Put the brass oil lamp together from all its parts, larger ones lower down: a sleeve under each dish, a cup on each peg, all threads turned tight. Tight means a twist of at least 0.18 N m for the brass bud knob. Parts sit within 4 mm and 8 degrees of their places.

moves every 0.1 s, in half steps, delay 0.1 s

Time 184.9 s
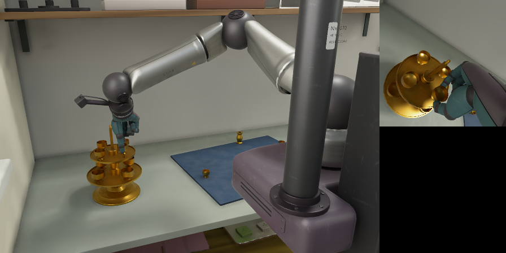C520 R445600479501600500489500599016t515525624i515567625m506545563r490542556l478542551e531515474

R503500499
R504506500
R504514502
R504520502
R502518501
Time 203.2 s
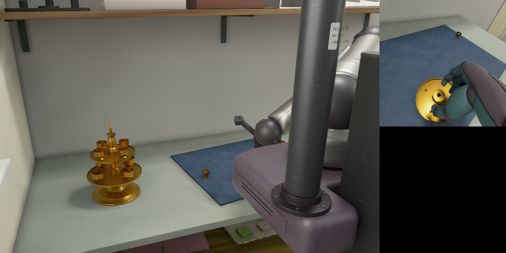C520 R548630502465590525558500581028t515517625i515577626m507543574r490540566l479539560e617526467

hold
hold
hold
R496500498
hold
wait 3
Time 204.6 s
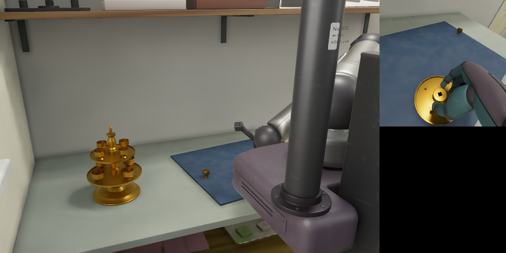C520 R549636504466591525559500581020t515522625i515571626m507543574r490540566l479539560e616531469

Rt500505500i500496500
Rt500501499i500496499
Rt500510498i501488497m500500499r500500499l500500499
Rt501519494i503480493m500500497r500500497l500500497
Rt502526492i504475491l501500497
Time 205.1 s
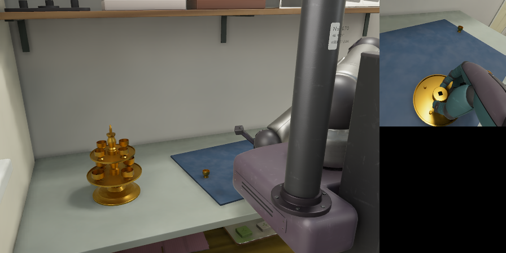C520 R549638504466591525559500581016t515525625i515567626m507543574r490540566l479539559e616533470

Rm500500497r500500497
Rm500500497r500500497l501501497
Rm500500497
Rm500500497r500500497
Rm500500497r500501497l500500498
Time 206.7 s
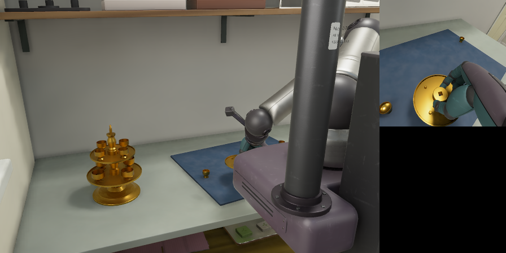C520 R539621503466591524558500582014t515526624i515566625m507545563r490542556l478541551e610520470

R367426475500494500500e396478538
R367426475500494500500e396478533
R367428475500494500500e396478529
R367426475500492500500e395480522
R367428475e394482517
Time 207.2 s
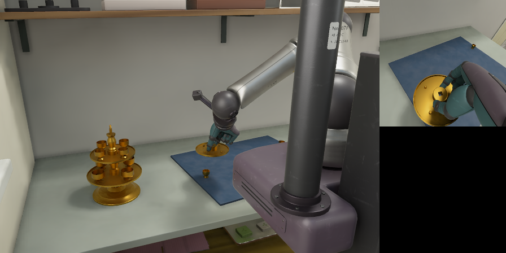C520 R513607498465591523555500584014t515526624i515566625m507545563r490542556l478541551e591515477

R367426475500494500500e394482513
R367426475499494502500e395484507
R367426475499494502500e394486502
R367428475499494502500e394488498
R367426475500494500500e394488493
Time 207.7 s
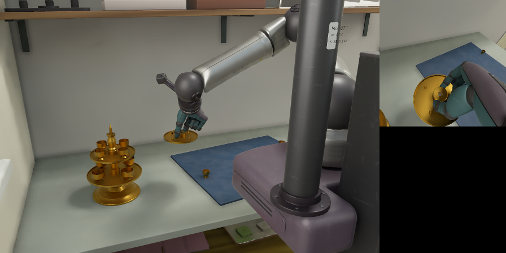C520 R487594494464591521551500586014t515526624i515566625m507545563r490542556l478541551e571512480

R367428475502494501500e392490488
R367430475502494501500e392494483
R364434476499494502500
R364440476499494502500
R365450479500492500500
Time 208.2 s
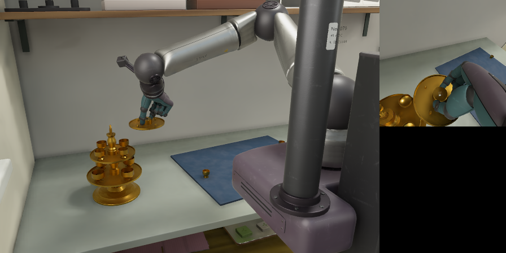C520 R464582490463591521548500588014t515526624i515566625m507545563r490542556l478541551e550510478

R374464480
R398492484502494501500
R429514489e436532487
R463522495e463526495
R486514498e482520501
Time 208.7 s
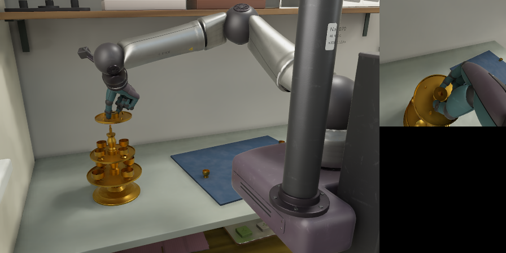C520 R438576486463591519545500590014t515526624i515566625m507545563r490542556l478541551e531512472

Re493510501
R501498498
hold
hold
hold
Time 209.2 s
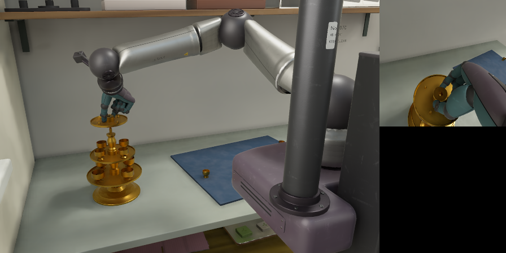C520 R435578486462591519544500590014t515526624i515566625m507545563r490542556l478541551e529515473

hold
R505496498
R507496499
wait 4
R503500499
R503504499499500502500
R503508499
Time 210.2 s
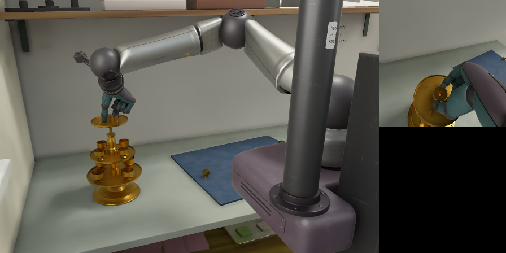C520 R436578486462591519544500590014t515526624i515566625m507545563r490542556l478541551e529515473

R503512497
R505512498499500502500
R505512498
R504512500
R503512499
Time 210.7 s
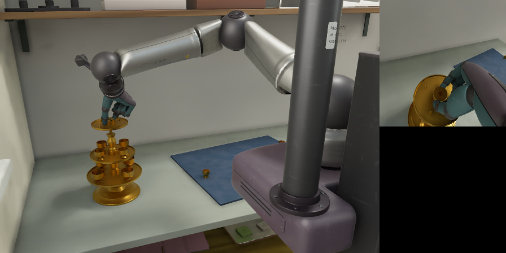C520 R436581486461590518544501590014t515526624i515566625m507545563r490542556l478541551e529516473

R503512499
R502512496
R503512497499498502500
R503514497
R504514500
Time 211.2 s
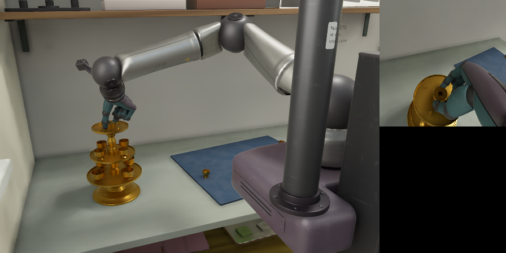C520 R436583486461590518544501590014t515526624i515566625m507545563r490542556l478541551e529517474

R503514499500496500500
R503512499
R503512499502494501500
R503512499502492501500
R503508499
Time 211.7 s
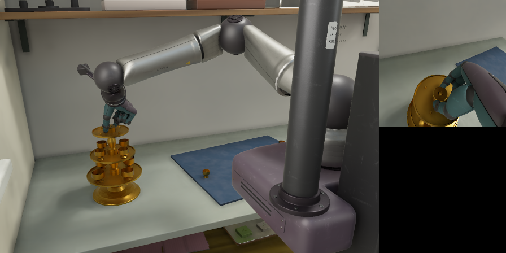C520 R436587486461590517542501591014t515526624i515566625m507545563r490542556l478541551e529518474

hold
hold
R503500499
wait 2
Rt501515496i502485496l500501500
R503498499t500503500i500497500l500501500
Rt500498500i500502500l500499500
Rt500496500i500504500l500499500
R503498499t500493499i500508499m500500502r500499501l500499501
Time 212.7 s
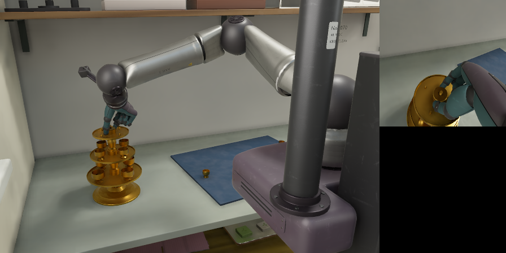C520 R436588486460590517539501592016t515524625i515567626m507545563r489542556l478541551e530519475

R505492498t500492500i500509500m500499506r501497503l501499504
R521476492t500494500i500509500r500499506l501499503
R537458485t500499500i500503500m499500506r500499505l501499506
R556452487498500499500i500499500m499500506r500500503
R568460495499498497500t500502500i500499500m500500506r500500505l501500504
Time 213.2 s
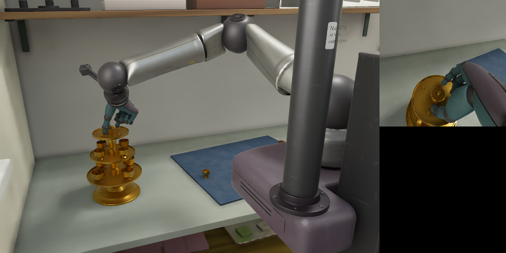C520 R438585486460590516539501592029t515516624i515578625m507544569r490540561l478539555e532517475

R582486512498496495500t500508499i501494499m500500503r500500503e575480517
R595514526497492492500t500501500i500499500m500500501r500500503
R609542534497492492500t501509499i501490499m500500499r500501500l500500499
R617558538497492492500t500499500i500501500m500500501r500500501l500500501
R619570537497492492500t500498500i500501500m500500501e602512522
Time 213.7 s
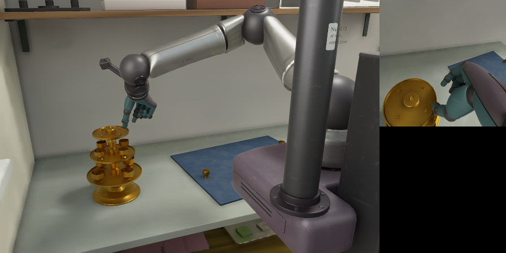C520 R453584488462592514537501593022t515522624i515573625m506544574r490540566l479539559e546512478

R620576535497492492500m500500501l500500501e599518519
R618580534497492492500e598522516
R619582532497492492500e596522511
R619582532498492490500e593522508
R619582532498492490500e591522502
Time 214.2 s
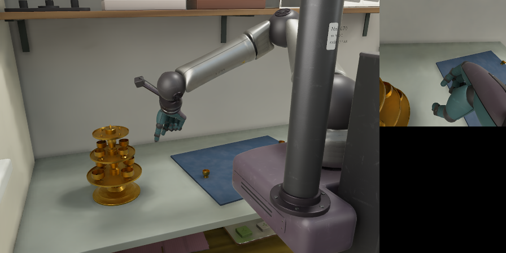C520 R475598495466594511532501595024t515520624i515574625m506544574r490540566l478539560e565515481

R617582531498492490500e588524499
R617582531497492492500e587524494
R615586530497492492500e586528494
R609586530499492493500e575530493
R590584524499494493500e554538497
